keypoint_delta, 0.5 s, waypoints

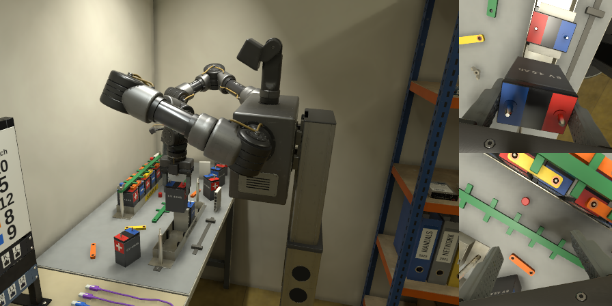R -249 579 1503, -9 99 -7, -53 1 85, 84. L -163 557 1147, -1 100 0, 99 1 -16, 70. Base. Camera 749, 2 33 94, 100 -5 0

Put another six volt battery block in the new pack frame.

R430494676418499501533497533 L506500500489500498514501500 B500500500
